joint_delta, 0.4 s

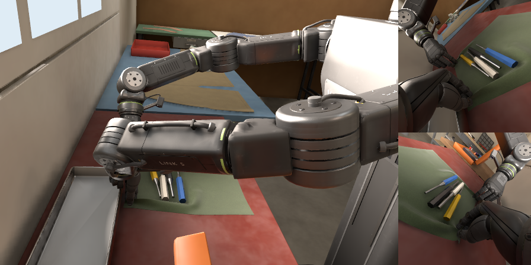R joints 77 20 -93 50 123 -62 -75, 602 -77 13, -1 0 -100, -3 100 0, 0, tips 12 31 105, 21 41 105, 5 43 105, -8 34 55, -18 33 50. L joints 80 23 -100 55 127 -55 -71, 600 75 13, 0 0 -100, -4 100 0, 1, tips 12 -29 105, 20 -43 106, 6 -43 106, -8 -34 56, -18 -33 50. Torso joints 673. Base. Camera 560 612 425, -15 -89 -42, -99 12 10

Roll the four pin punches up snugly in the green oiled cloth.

R502508499515498502508500t501513497i497496499m499493498r500500499l500500499 L501507499512499502506499t502481494i498509497m499509496r500500497l501500498 B500500500
